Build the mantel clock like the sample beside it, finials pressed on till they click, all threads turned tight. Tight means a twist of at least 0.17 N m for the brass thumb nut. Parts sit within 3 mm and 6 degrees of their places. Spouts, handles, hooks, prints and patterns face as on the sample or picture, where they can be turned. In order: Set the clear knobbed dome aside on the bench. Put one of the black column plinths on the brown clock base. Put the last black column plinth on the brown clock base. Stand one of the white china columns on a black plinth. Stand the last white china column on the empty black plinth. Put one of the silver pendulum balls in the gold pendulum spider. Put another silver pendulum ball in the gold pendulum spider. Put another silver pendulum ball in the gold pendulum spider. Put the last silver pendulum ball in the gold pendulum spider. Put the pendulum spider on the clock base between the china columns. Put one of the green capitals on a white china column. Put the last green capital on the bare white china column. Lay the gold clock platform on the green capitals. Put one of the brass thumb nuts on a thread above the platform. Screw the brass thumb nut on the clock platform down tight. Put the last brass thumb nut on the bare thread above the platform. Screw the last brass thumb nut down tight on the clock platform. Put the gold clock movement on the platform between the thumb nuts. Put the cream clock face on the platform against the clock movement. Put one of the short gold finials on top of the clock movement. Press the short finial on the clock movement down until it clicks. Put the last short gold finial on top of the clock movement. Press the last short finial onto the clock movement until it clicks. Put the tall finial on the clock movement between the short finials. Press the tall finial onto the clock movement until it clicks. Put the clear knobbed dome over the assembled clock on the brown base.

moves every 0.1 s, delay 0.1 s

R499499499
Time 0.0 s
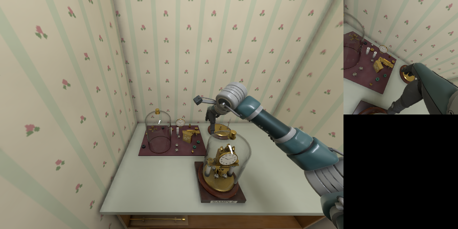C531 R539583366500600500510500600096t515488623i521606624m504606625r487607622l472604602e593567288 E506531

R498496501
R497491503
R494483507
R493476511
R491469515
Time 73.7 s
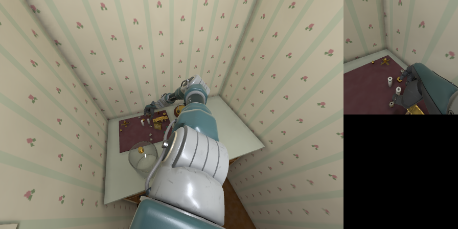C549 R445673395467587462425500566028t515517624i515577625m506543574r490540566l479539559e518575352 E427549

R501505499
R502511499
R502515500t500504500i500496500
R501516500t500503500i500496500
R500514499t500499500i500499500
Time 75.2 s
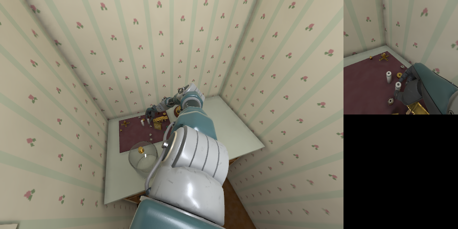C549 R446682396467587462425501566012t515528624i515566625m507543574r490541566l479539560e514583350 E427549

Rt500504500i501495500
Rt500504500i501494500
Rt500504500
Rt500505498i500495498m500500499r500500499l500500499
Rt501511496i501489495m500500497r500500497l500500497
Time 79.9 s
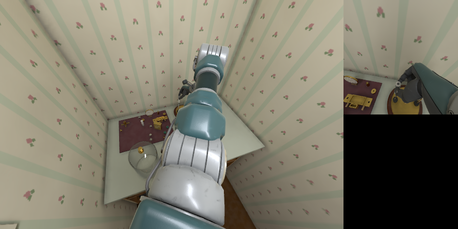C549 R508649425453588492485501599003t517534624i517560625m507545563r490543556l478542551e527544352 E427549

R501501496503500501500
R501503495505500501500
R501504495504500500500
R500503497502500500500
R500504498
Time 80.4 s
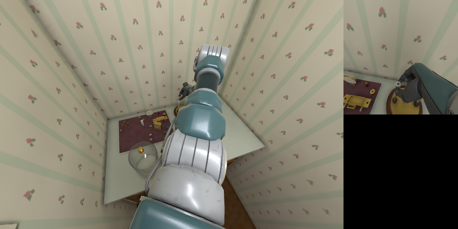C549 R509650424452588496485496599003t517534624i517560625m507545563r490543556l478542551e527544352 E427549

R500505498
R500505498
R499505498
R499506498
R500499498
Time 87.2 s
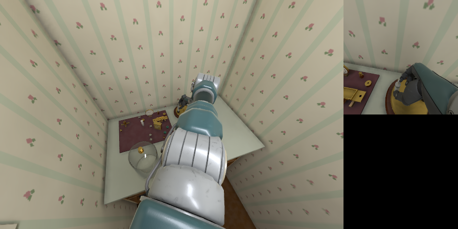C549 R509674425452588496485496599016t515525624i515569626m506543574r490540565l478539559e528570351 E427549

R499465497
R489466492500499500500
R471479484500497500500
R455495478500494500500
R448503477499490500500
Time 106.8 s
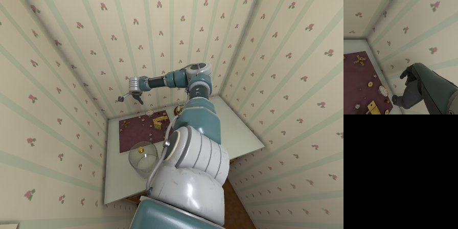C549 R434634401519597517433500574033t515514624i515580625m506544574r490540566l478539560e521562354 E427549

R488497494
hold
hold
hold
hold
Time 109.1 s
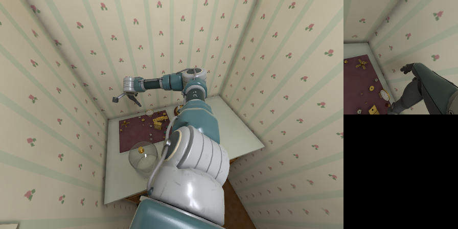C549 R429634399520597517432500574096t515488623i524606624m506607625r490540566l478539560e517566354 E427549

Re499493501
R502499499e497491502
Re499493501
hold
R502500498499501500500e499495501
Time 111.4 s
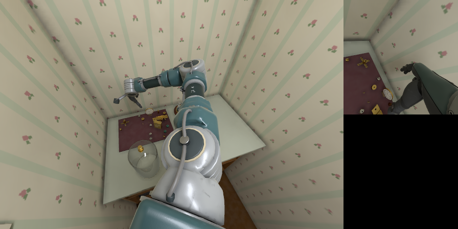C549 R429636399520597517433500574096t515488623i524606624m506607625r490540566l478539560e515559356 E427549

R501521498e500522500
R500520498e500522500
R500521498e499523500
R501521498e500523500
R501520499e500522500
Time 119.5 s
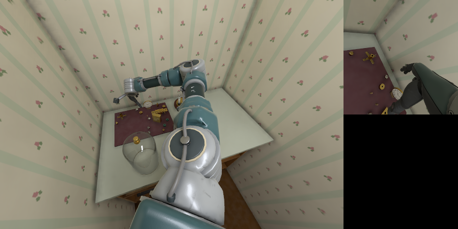C549 R429635400519597517433500574096t515489623i524606624m506606625r490540566l478539560e515559356 E427549

R498505503499504500500t500513500i500486500m500487500
R499504502500505500500t500512500i500488500m500487500
R499504501501505501500t500513500i500487500m500488500
R499504501500505501500t500507500i500494500m500488500
R499504501500504500500t500505500i500495500m500495500
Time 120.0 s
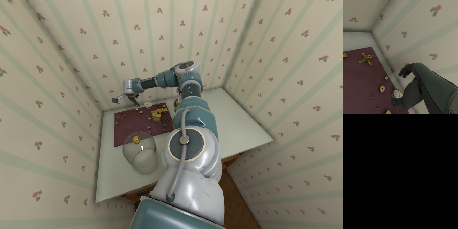C549 R427638402520597515438500579060t515510624i524583625m506587625r490540566l478539560e511561356 E427549

Rt500503500m500495500
R500500499500501500500t500501500i500499500m500499500
R501499499t500507499i499496500m500496499r500500498l501500499
Rt499500500i500499500m500500501r501500500l501500500
Rt500507500i500496500m500497500r500500499l500500499
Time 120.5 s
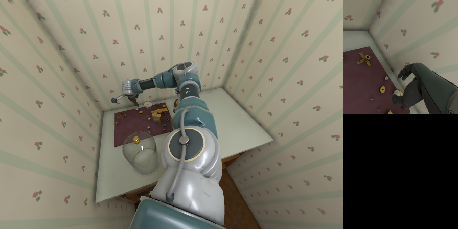C549 R427640402520597514442501581047t515516624i524578625m506579625r490540566l479539559e509562356 E427549

R498501501500501500500t500498500i500501500m500499500r500500501l500500501
R496503504500503501500m500499500
R495507506500507501500t500497500
R496511507500512501500
R496514506499516501500
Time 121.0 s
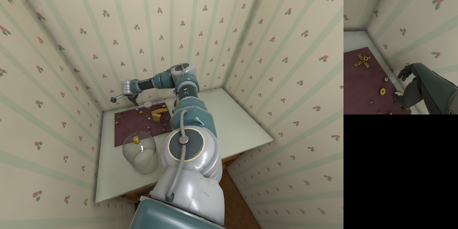C549 R426641404520597512446501584045t515517624i523577625m506577625r490540566l479539560e506563356 E427549

R496515506499518502500
R496515506500518502500
R496514506500519502500
R497514506500519502500
R496514506500518502500
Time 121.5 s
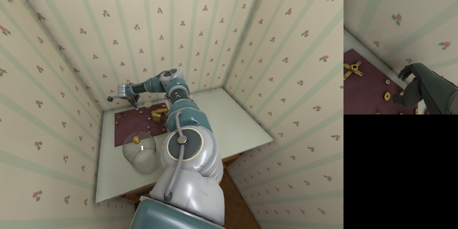C549 R423649408520598504474501596046t515517624i523577625m506577625r490540566l479539560e495569355 E427549

R496514506501517502500
R496514505501515501500
R497514504500510501500
R498512504500505501500
R499506502
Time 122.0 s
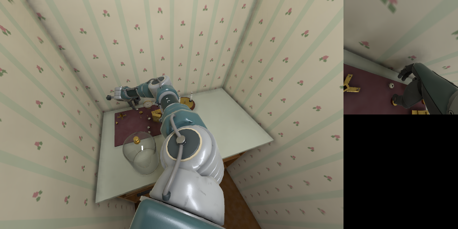C549 R421657411518598499501501600046t515517624i523577625m506577625r490540566l479539560e483575351 E427549

hold
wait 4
R501498499
hold
hold
hold
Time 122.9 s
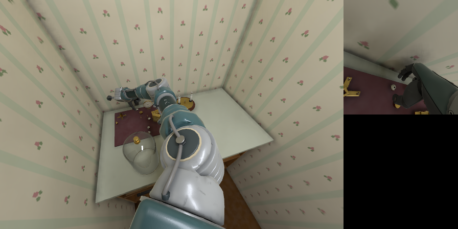C549 R421659412517599499502501600046t515517624i523577625m506577625r490540566l479539560e481576350 E427549

R502506498t500505500i500496500m500495500
R502513497
R502518497t500505500i500496500m500495500
R501515498t500504500i500496500m500495500
R501510498t500504500i500496500m500496500
Ri500496500
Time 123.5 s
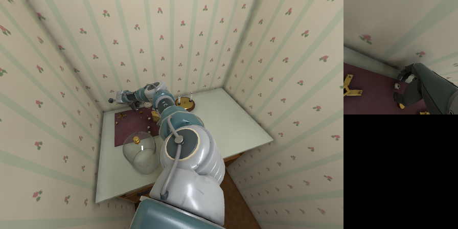C549 R421666412517599499502501600035t515522624i523572625m506571625r490540566l479539560e479580349 E427549

Ri500499500l500500499
Rt500508499i500497500m500496499r500500498l500500498
Rt500504500i500497500m500497500r500500499l501500500
Rt500503500i500496500m500495500r500500501l500500501
Rt500502500i500496500m500496500r500500501l500500501
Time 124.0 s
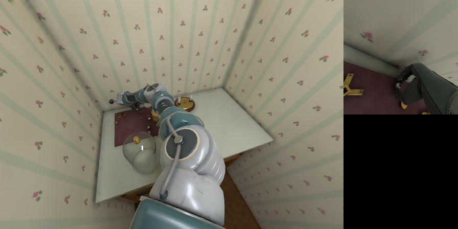C549 R421667412517599499502501600023t515529624i523567625m506566625r490540565l479539559e479581348 E427549

Rt500503500i500496500m500495500
Ri500496500m500495500
Rt500503500i500496500m500496500
Rt500501500i500496500m500498500
Rt500499500i500496500m500501500
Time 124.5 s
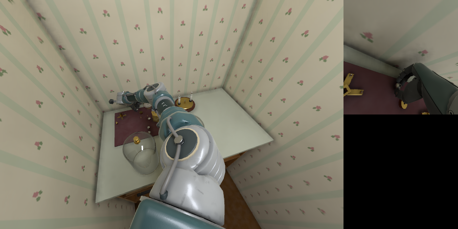C549 R421667412517599499502501600015t515531624i523562625m506560625r490540566l479539560e479581348 E427549

Rt500504499i500499499m500498499
Rt501509498i500498499m500496498r500500497l500500498
Rt501508498i500500499m500497499l501500497
Rt500505499r500500497
Rt500505498i499497499m500497499r500500497l501501497
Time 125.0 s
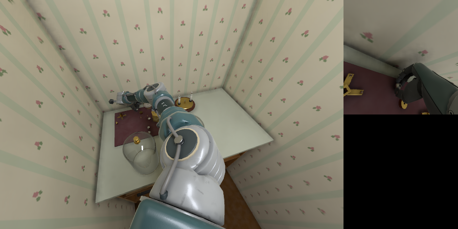C549 R421667412517599499502501600013t515532624i524561625m506559625r490540564l479539558e479581348 E427549

Rt500506498r500500497
Rm500496498r500500497l500500498
Rt500507498r500500497l500500498
Ri499496499l500500498
Rr500501497l500501498
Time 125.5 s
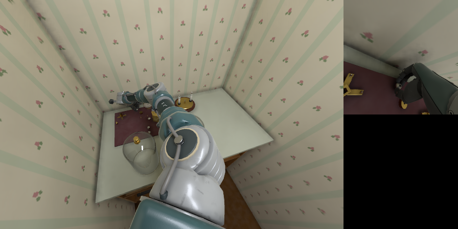C549 R421667412517599499502501600013t516532624i523561625m506559625r490540560l479540554e479581348 E427549

Rt500508498l500501498
hold
Rr499501499l500501499
Rm500496499l500501499
R501497499t500509498r499501499
R500491498r500502499
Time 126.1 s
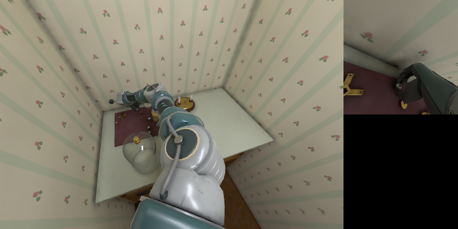C549 R421667412517599499502501600012t516532624i523561625m506559625r490541557l478542551e479581348 E427549

R499485498i500495499m499495498
R494484496500496500500e500491503
R489488494500491500500
R486492492500486500500t500510497i499495498m500494497
R487494493500483500500
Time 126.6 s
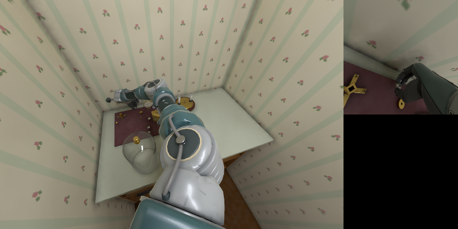C549 R417661410517599500494501600011t516533624i524560625m506559625r490543556l478542551e480577350 E427549

R489495494500482501500
R490496494500481501500t500507498i499497499m500496498
R490498493500481501500m500496499
R490498494500481500500
R490498494500481500500t499507498
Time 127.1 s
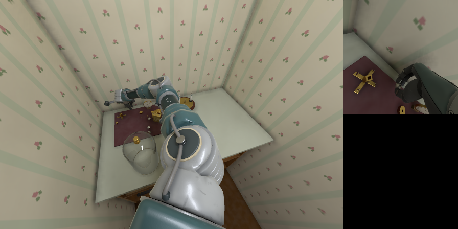C549 R411660408515599506462501593011t516533624i524560625m506559625r490543556l478542551e484575351 E427549

R491497495500481501500
R492497495500482501500
R492498495500482501500
R491498494500481501500e500498500
R491498494500481501500e498498500
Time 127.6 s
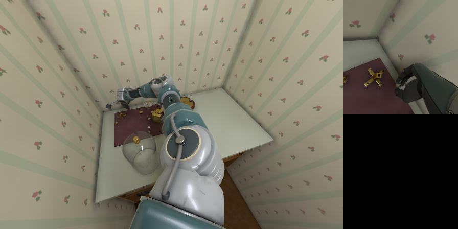C549 R406659406512599510434501575011t515533624i524560625m506559625r490543556l478542551e486575352 E427549

R491498494500481500500
R491499494500481500500
R490498494500481501500
R490498494500481501500
R489498493500481500500
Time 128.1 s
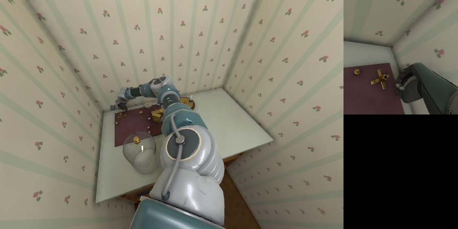C549 R401659404508599513413500549011t515533624i524560625m506559625r490543556l478542551e486575352 E427549

R489498493500482500500
R489497494501483501500
R489497493501485501500
R489498493500490500500
R488498493500495500500m500495497
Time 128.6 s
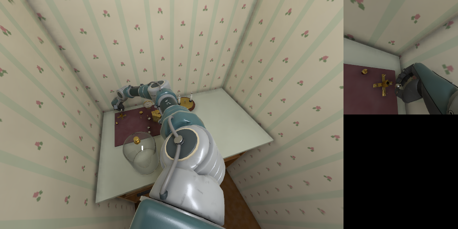C549 R395659402503599515403500523011t515533624i524560625m506559626r490543556l478542551e482578350 E427549

R492498495
hold
hold
hold
hold
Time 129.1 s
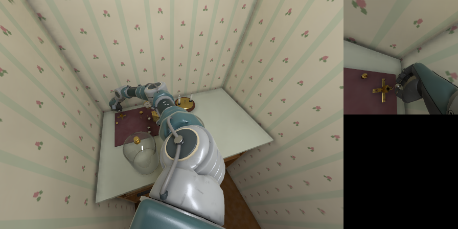C549 R392659401503599515402500520011t515533624i524560625m506559625r490543556l478542551e479580349 E427549

R501499497
R502500497498499501500
R504502496497499502500
R504503497497500502500
R503503497
R501503497
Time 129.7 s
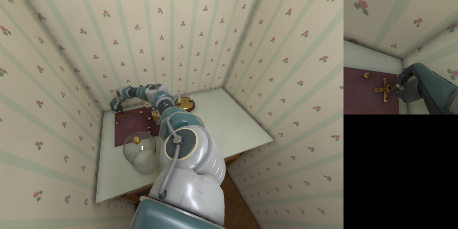C549 R392660401501599512402499519011t515533624i524560625m506559625r490543556l478542551e479581348 E427549

R501504497
R501505497
R501505498
R501504498
R501504498
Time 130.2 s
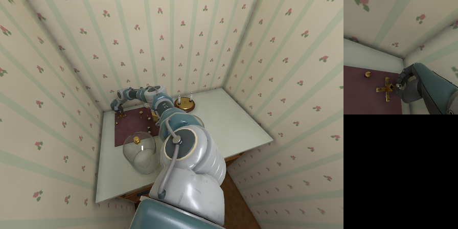C549 R392663401501599511402499520011t515533624i524560625m506559625r490543556l478542551e478583347 E427549

R501504497
R501504497
R501504498
R501504498
R501503497
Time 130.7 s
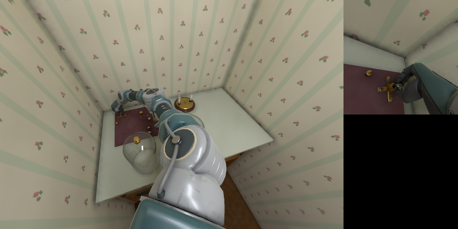C549 R392666401501599511402498520011t515533624i523560625m506559625r490543556l478542551e476585346 E427549

R501499498t499509498m500495499
R502498498t499510497
hold
R502499497
Rm500494497
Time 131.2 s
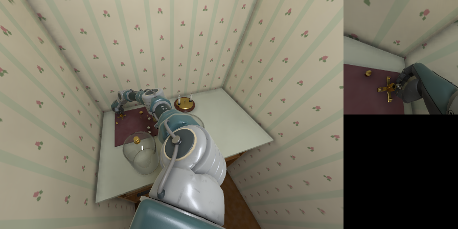C549 R392666401501599511402498520011t515533624i523560625m506559625r490543556l478542551e475585346 E427549

hold
Rt499509497
Rt500504499i500498500m500497499
Rt500501500i500501500m500500501
Rt500499500m500501500
Rt500498500i500502500m500502500
Rt500498500i500502500m500503500
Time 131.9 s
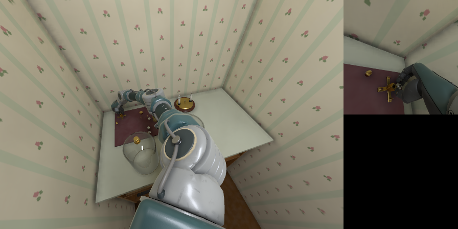C549 R392666401501599511402499520014t515531624i524561625m506560625r490543556l478542551e476585346 E427549

Rt500497500i500504500m500504500
Rt500496500i500505500m500506500r500499502l500499501
Rt500497500i500503500r500498506l501498505
Ri500502500r500499504l500499504
Rr500497504l500499503
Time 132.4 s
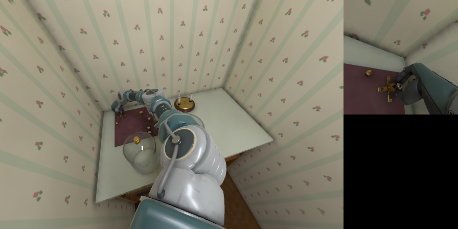C549 R392666401501599511402499520024t515527624i524566625m506566625r490541560l478540554e476585345 E427549

Rr500498504l501498503
hold
Rl501499503
Rr500500502
Rr500501501
Rr500501501l500501501
Rr500501501
R502498496
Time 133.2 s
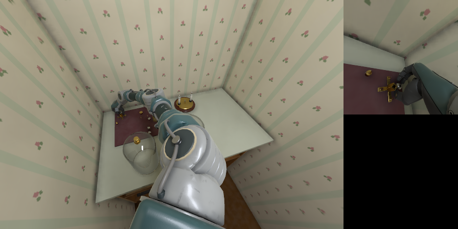C549 R392666401501599511402499520025t515527624i524567625m506567625r490540565l479538559e476585345 E427549

hold
hold
hold
R502490497t500496500i500504500m500504500
R503483496t500491500i500510500m500509500
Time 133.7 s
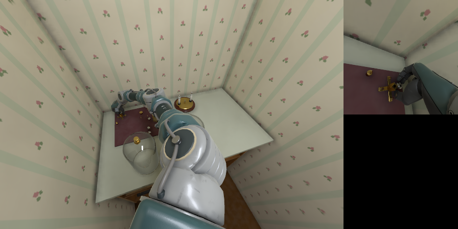C549 R392666401501599511402499520025t515527624i524567625m506567625r490540566l479539559e476585346 E427549

R513477491500499500500t500490500i500510500m500510500
R524479482500497500500
R534482476500491500500
R537488472500484500500
R535492473501481500500
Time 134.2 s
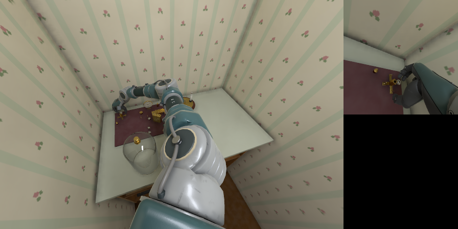C549 R400658395500599512401498514046t515517624i524577625m506577626r490540566l479539559e493577353 E427549

R531495475501480499500
R528496478501480499500
R527496479500479500500
R527496480500480500500
R527497481500480500500
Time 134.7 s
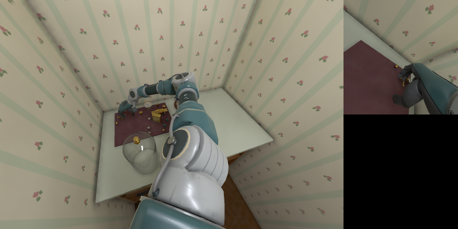C549 R416655384496599514402499480046t515516624i524577625m506578626r490540566l479539559e509571355 E427549

R526497481501480500500
R526498481501480500500
R526498481501480500500
R527499481500480500500
R528500480501480500500
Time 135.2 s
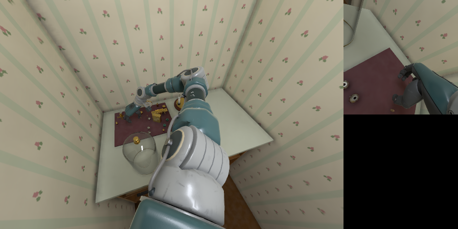C549 R429654375491599513415500447046t515516624i524577625m506578626r490540566l479539559e518566354 E427549

R529500479501480500500
R531501478501480500500
R533502477500481501500
R534505476500484501500
R532508477500487500500
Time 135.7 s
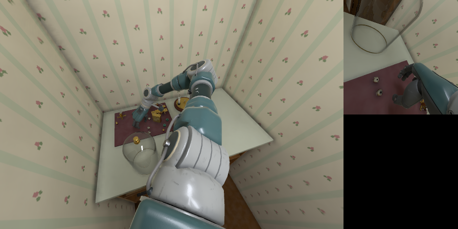C549 R444655365486598511438500422046t515516624i524577625m506578626r490540566l479539559e524559354 E427549

R524510482
R516511489500497500500
R507508495
R503503498
hold
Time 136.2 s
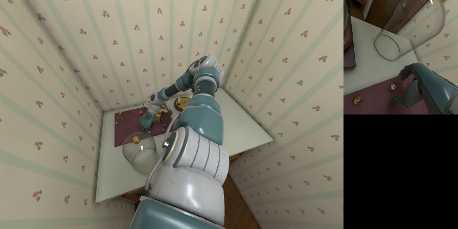C549 R454660358484598509448500414046t515516624i524577625m506578626r490540566l479539559e526555353 E427549

hold
hold
hold
R499500500
hold
hold
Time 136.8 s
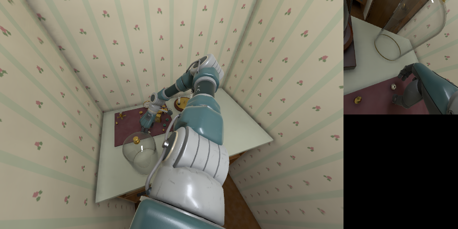C549 R454660358485598509448500415046t515516624i524577625m506578626r490540566l479539559e526555353 E427549

hold
R499507498t500504500i500498500m500497500
R498515497t500506500i500496500m500495500
R498520497m500495500
R499518499t500504500i500496500m500495500
R500511499t500504500i500496500m500495500
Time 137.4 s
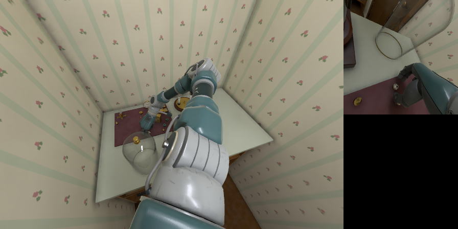C549 R454665358485598509448500414037t515521624i524574625m506573626r490540566l479539559e524559354 E427549

Ri500496500
R501500499i500496501
Rt500503499i500499500m500498499r500500499
Rt500508498i500497499m500496498r500500497l500500498
R501500500t500500501i500498500m501500500r500499500l501500500
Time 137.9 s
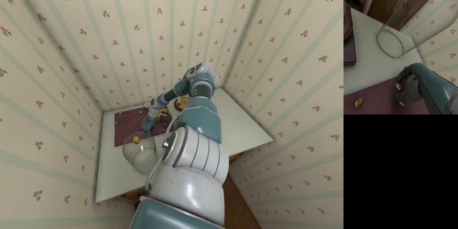C549 R453668358485598509448499415029t515525624i524570626m506568625r490540566l479539559e524561354 E427549

R501499500t500498501r500500501l500500501
Rm500502501
R500499499i500498500
Rt500499500
Ri500498500
Rt500503500i500496500m500497500
Rt500505500i500494500m500495500
